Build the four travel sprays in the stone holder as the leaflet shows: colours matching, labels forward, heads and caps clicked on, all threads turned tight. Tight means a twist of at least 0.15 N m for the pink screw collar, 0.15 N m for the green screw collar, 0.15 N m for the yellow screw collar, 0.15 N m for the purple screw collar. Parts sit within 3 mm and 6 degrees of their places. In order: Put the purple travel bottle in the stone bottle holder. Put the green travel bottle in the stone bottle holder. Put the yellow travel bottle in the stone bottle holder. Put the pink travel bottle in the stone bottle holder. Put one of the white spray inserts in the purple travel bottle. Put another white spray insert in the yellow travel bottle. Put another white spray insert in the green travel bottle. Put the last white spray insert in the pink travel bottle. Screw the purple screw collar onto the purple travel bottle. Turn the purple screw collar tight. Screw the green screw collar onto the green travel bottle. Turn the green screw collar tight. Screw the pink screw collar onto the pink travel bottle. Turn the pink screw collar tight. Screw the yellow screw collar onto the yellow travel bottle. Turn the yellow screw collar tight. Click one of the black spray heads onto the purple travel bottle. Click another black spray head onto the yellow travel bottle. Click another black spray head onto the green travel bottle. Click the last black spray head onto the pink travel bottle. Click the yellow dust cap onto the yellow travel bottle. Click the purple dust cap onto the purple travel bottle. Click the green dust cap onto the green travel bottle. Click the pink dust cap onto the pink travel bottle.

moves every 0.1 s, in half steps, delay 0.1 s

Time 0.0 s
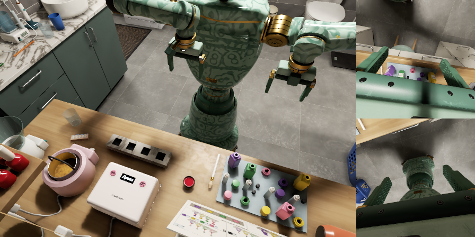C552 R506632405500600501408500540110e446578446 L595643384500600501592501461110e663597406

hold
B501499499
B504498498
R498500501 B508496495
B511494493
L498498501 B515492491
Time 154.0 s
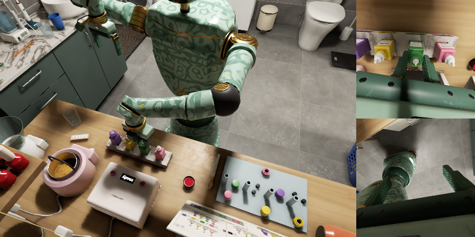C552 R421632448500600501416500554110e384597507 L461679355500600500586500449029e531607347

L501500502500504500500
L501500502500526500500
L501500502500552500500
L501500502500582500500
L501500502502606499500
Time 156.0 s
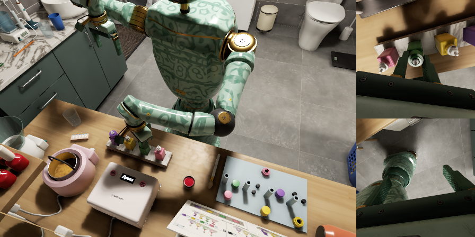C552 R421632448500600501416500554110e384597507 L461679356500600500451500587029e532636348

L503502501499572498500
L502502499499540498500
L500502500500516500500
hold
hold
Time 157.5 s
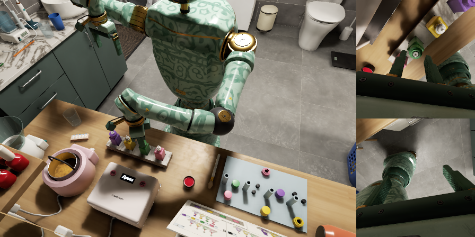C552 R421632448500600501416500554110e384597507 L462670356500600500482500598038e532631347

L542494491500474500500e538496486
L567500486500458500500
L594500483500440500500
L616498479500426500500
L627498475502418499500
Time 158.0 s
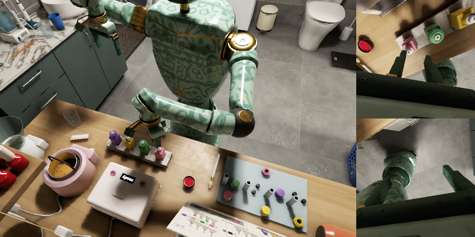C552 R421632448500600501416500554110e384597507 L482670352499600499441500581038e553628342

L631500474502416499500
L632500476502416499500
L632500476502414499500
L632498476502414499500
L633498475501416497500
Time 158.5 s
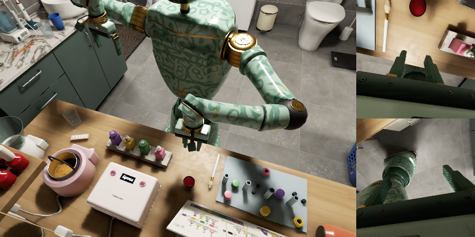C552 R421632448500600501416500554110e384597507 L517670345499600500401499515038e589622348

L633500475499416498500
L632500476499414498500
L632500476502414499500
L633502475502414499500
L632516476499416498500
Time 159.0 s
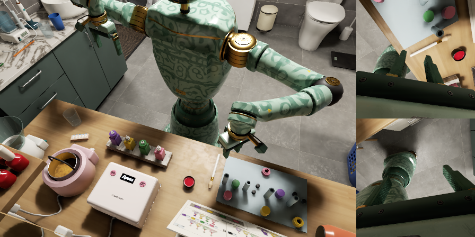C552 R421632448500600501416500554110e384597507 L548670338499600500416499446038e613618364

L630538476499418498500
L618560478499426498500
L596576482499440498500
L568572488500458500500
L540554494500476500500
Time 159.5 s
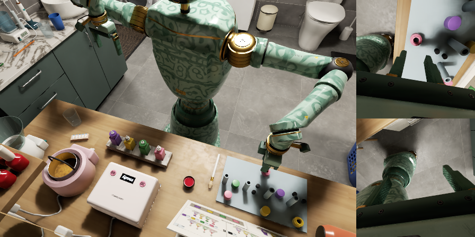C552 R421632448500600501416500554110e384597507 L579686332500600500470500405038e628615383

L520530497499488498500
L506512500
L500502500
hold
hold
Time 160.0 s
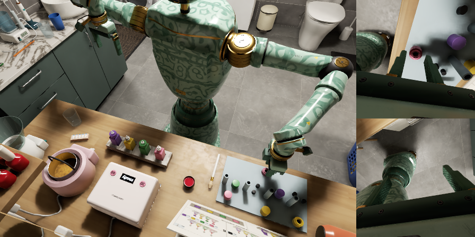C552 R421632448500600501416500554110e384597507 L582690332500600500475500403038e628615384

hold
L498506501
L498512501
L501522502
L501530502
L500526500
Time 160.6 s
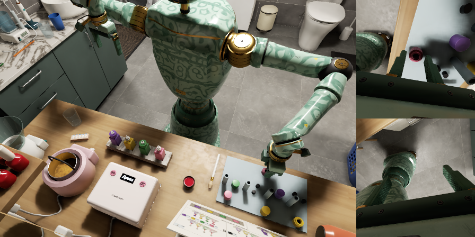C552 R421632448500600501416500554110e384597507 L581694332500600500475500403038e627615382

L500518500
hold
hold
hold
L500498500500500500461
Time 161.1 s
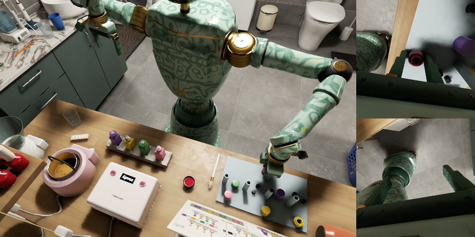C552 R421632448500600501416500554110e384597507 L581697332500600500475500403038e627615382

hold
L500500500
hold
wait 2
L498480501500498500500
L490458502498494501500
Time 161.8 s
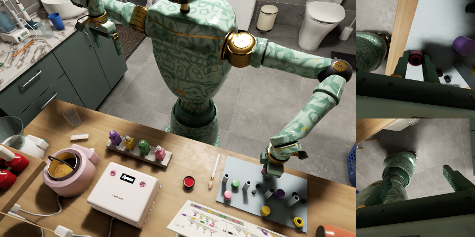C552 R421632448500600501416500554110e384597507 L581697332500600500475500403029e627616381

L468428501500486500500
L444406499500474500500
L415402499501458502500
L390410502501444502500
L374440503502434499500
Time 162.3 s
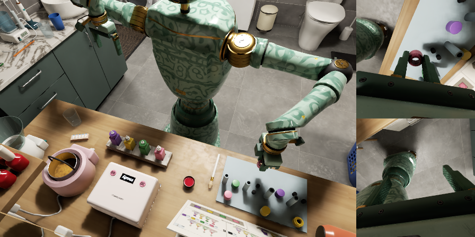C552 R421632448500600501416499554110e384597507 L567675332500600499501499400029e622616375

L366470506500428500500e422518407
L366490511501426502500
L367494514499426503500
L367498521499424503500
L368498523499424503500
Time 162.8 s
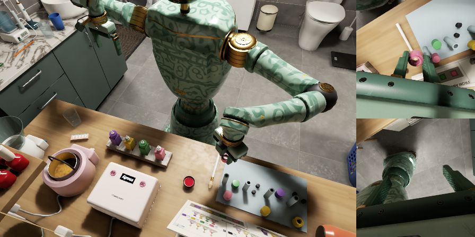C552 R421632448500600501416499554110e384597507 L532669335501600500563499422029e598619352

L368500524501426502500
L368500529501426502500
L369500533499426503500
L373500536499430503500
L387500535499440504500
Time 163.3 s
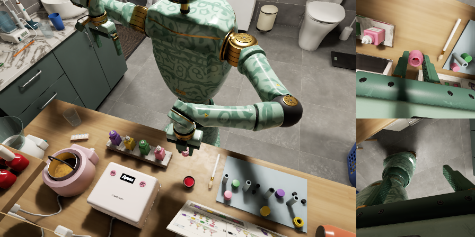C552 R421632448500600501416499554110e384597507 L500669341502600500597499474029e572615343

L405500532499450504500
L434500524499466503500
L461498514499480503500
L481500507501490502500
hold
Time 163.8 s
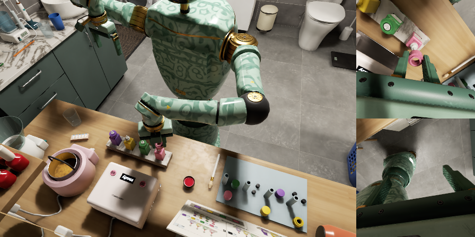C552 R421632448500600501416499554110e384597507 L478669348501600500599499514029e550611342

hold
hold
L501508504
L501518508
L499522509
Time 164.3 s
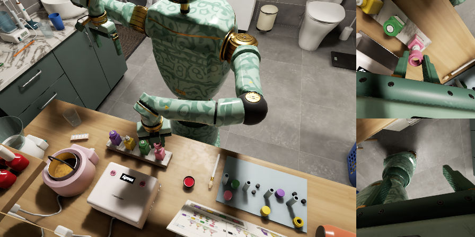C552 R421632448500600501416500554110e384597507 L478671349500600500599500516029e549612342

L500520506
L499516504
L501514502
L500510500
L500506500
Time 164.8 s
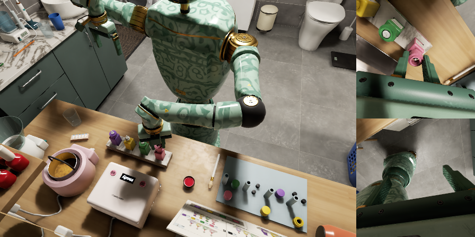C552 R421632448500600501416500554110e384597507 L477675350500600500599500516029e549615342

L501504502
L501504502
L500504500
L500504500
hold
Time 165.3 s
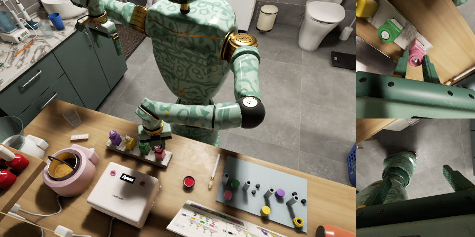C552 R421632448500600501416500554110e384597507 L477677350500600500599500516029e549615342

hold
hold
L502502499
L502504499500504500500
L503504501500526500500
L501504502500554500500
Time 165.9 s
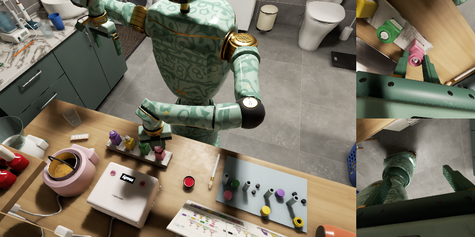C552 R421632448500600501416500554110e384597507 L477677350500600500600500508029e549616342

L501504502500584500500e500532500
L500504500499606498500
L502504499499618498500
L502504499500620500500
L502504499500620500500
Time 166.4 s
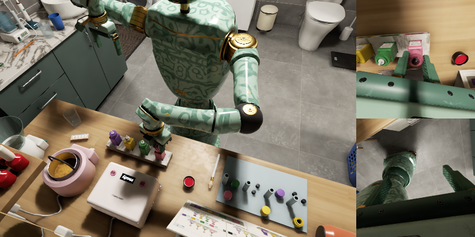C552 R421632448500600501416500554110e384597507 L478677350500600500564500423029e550624342

L500506500499618498500e498540505
L501506502499618498500
L501506502499620498500
L501506502502620499500e496538508
L501506502502620499500
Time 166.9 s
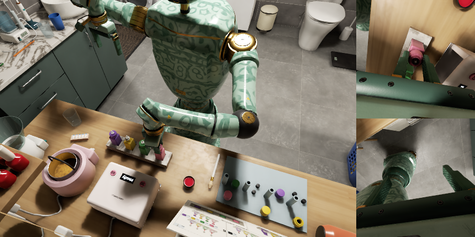C552 R421632448500600501416500554110e384597507 L478677349500600500460500408029e549633344

L501506502501620497500
L501506502499620498500e494540513
L501506502502618499500
L503506501502618499500e492542513
L501506502501620497500e493530511
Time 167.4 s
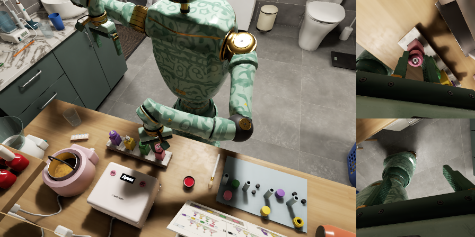C552 R421632448500600501416500554110e384597507 L477677349499600500400499495029e547642346

L501506502499620498500e498512505
L501506502499620498500
L503506501502620499500e499510503
L503506501501620497500e502500499
L503506501501618497500e502498499
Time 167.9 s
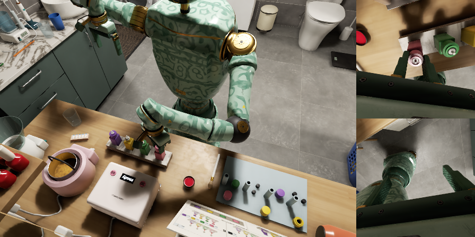C552 R421632448500600501416500554110e384597507 L477677349500600500451500587029e546644347

L503506501499618498500e501504502
L503506501499616498500e499510503
L503506501501598497500e499506503
L502506499501572497500
L502506499500540500500e501502502
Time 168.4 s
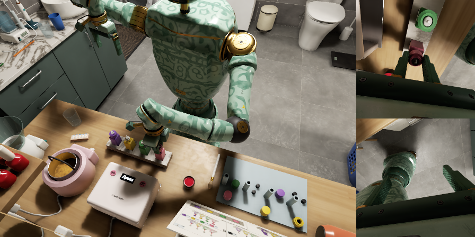C552 R421632448500600501416500554110e384597507 L477677350500600500541500591029e546645348

L503506501500514500500
hold
hold
L502506499499500498510
hold
hold
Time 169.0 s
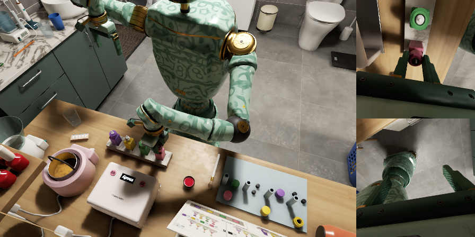C552 R421632448500600501416500554110e384597507 L477678350500600500546500589039e546645347

L501498502
L501496502501490502500
L500496500501470502500
L502498499500440500500
L500498500500410500500
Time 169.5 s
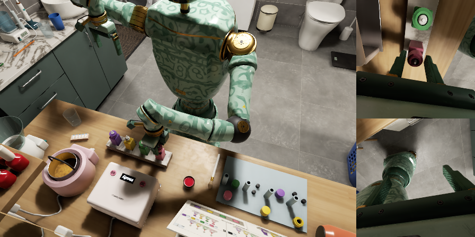C552 R421632448500600501416500554110e384597507 L477678350500600500532500595039e547642346

L501498502500390500500e507472489
L501498502501382502500
L500498500501382502500
L500498500500382500500
L500498500500382500500
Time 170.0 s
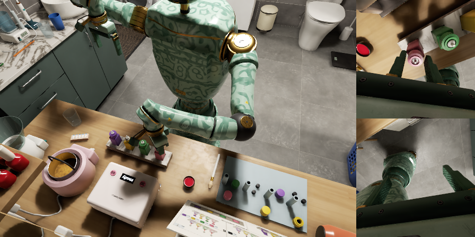C552 R421632448500600501416499554110e384597507 L477678350500600500434500575039e549633344

L500498500498382501500
L502498499498382501500e505474496
L503498501501382502500
L501500502501384502500
L501500502500384500500
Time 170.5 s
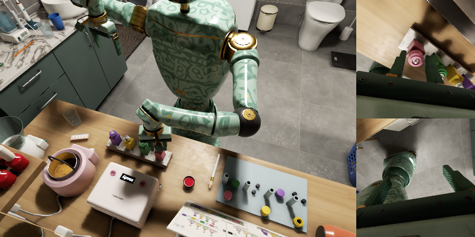C552 R421632448500600501416499554110e384597507 L478678350500600500403500474039e550625342

L500498500500382500500
L500498500501382502500
L500498500501382502500
L501498502500382500500
L501498502500382500500
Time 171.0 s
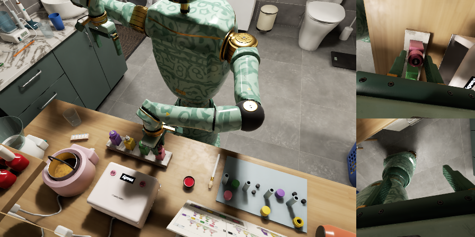C552 R421632448500600501416499554110e384597507 L478678349500600500480500402039e549616342

L500498500501382502500
L500498500501382502500
L501498502500382500500
L501498502500382500500
L500498500499382503500
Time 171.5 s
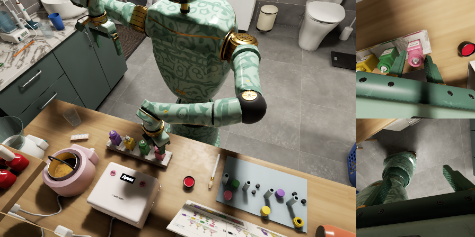C552 R421632448500600501416499554110e384597507 L477678350500600500579500438039e548607343

L500500500499398503500
L501500502500426500500
L501498502500458500500
L500498500500482500500
L502498499500496500479
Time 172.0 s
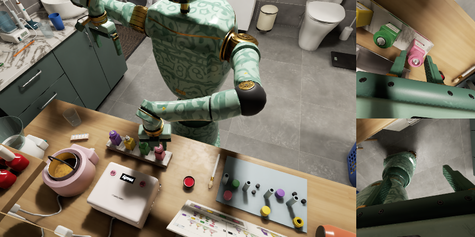C552 R421632448500600501416500554110e384597507 L477678350500600500600500504039e546602344

hold
hold
hold
L501500502500512500500
L501500502500530500500
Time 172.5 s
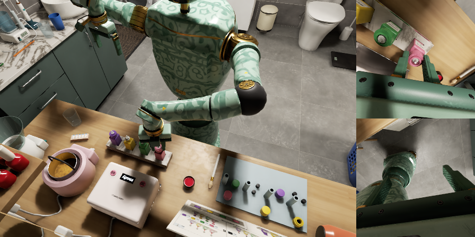C552 R421632448500600501416500554110e384597507 L478678350500600500600500504029e547602344

L501502502502558499500
L500502500502590499500
L501502502502612499500
L501502502500618500500
L501502502500618500500
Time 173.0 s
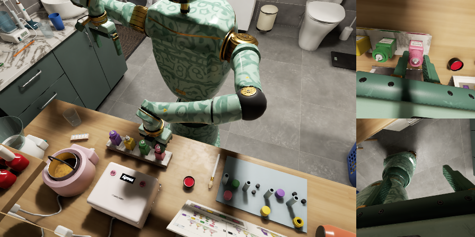C552 R421632448500600501416500554110e384597507 L478678350500600500575500434029e548610342

L501502502501618497500
L500502500499618498500
L501502502499620498500
L501502502500618500500
L500502500500618500500
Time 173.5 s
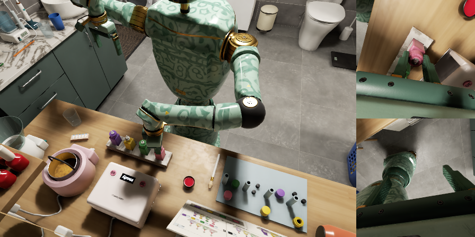C552 R421632448500600501416500554110e384597507 L477678350500600500475500403029e549618342

L500502500499618498500e501540502
L501502502499618498500
L501502502499618498500
L500502500500618500500
L500502500500618500500
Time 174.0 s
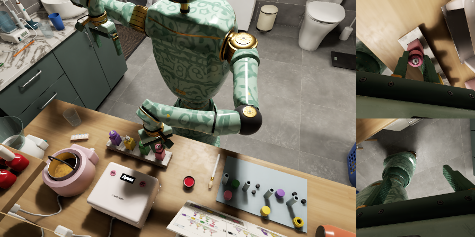C552 R421632448500600501416500554110e384597507 L477678350500600500405500468029e549625342

L501502502499618498500
L501502502499618498500
L501504502500618500500
L500504500500618500500e495542510
L500504500500618500500
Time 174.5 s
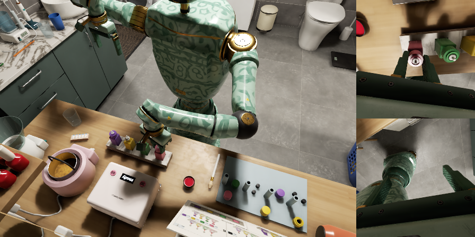C552 R421632448500600501416500554110e384597507 L477678350500600500429500571029e549633344

L501504502502618499500
L501504502499618498500
L501504502500604500500
L501504502500576500500e493530511
L501504502500544500500
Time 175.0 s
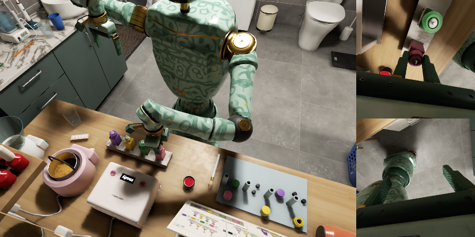C552 R421632448500600501416500554110e384597507 L477678350500600500528500596029e547642346

L501502502500518500500
hold
hold
L500502500502500499510
hold
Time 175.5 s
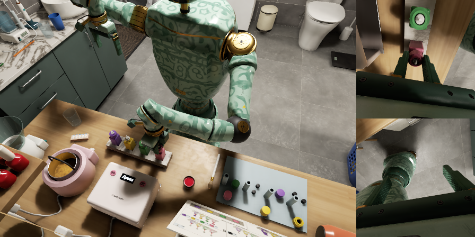C552 R421632448500600501416500554110e384597507 L477678350500600500547500588029e547644347

L501502502
hold
L501498502498488501500
L500498500500470500500
L500498500500440500500
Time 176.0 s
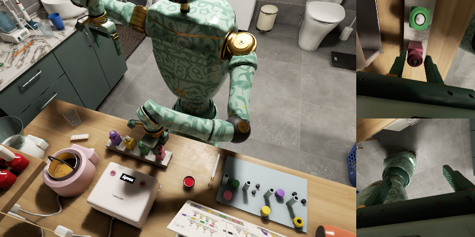C552 R421632448500600501416500554110e384597507 L477679350500600500541500591039e547643347

L500498500500408500500
L500498500498390501500e507472489
L502498499499384503500
L503498501501382502500
L500498500501382502500
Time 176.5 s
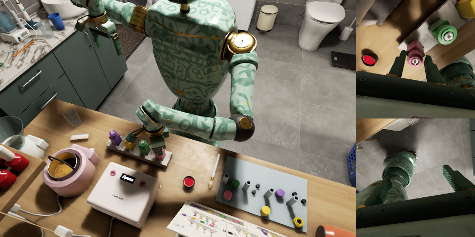C552 R421632448500600501416500554110e384597507 L477679350500600500463500593039e548637345

L500498500500382500500
L500498500500382500500
L501498502501382502500e501472496
L501498502501382502500
L501498502500382500500
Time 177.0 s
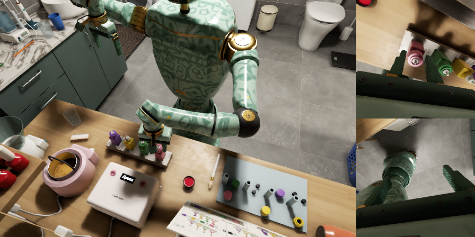C552 R421632448500600501416500554110e384597507 L477679350500600500400500497039e550627342

L500498500500382500500
L500498500500382500500
L502500499500382500500
L501500502501382502500
L501498502499384503500
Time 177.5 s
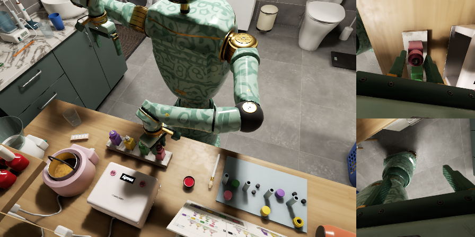C552 R421632448500600501416499554110e384597507 L478679349500600500449500414039e549619342

L501498502500384500500
L500498500500382500500
L500498500501382502500
L500498500501382502500
L501498502501382502500e497476503
